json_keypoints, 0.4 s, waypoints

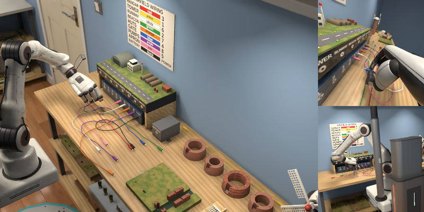R 565 215 56, 37 -19 -91, -1 -98 20, 0, tips 25 52 155, 26 77 157, 10 64 89, -14 61 80, -31 59 72. Base. Camera -134 -1266 1181, 48 65 -59, 80 -60 0
{"arm": {"points": [520.8, 237.4, 165.5, 564.7, 224.3, 54.1, 564.6, 204.7, 58.2], "thumb": [25.1, 51.8, 154.6], "index": [26.2, 76.8, 156.8], "middle": [9.5, 63.9, 89.0], "ring": [-14.1, 61.1, 79.6], "little": [-31.1, 59.4, 72.3]}, "base": [0.0, 0.0, 0.000]}

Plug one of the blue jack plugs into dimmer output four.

{"arm": {"points": [548.4, 222.6, 145.3, 592.5, 209.0, 34.1, 592.4, 189.0, 38.4], "thumb": [25.7, 60.6, 150.3], "index": [28.2, 68.8, 151.9], "middle": [9.5, 63.9, 89.1], "ring": [-14.3, 61.5, 79.2], "little": [-30.2, 58.8, 72.3]}}
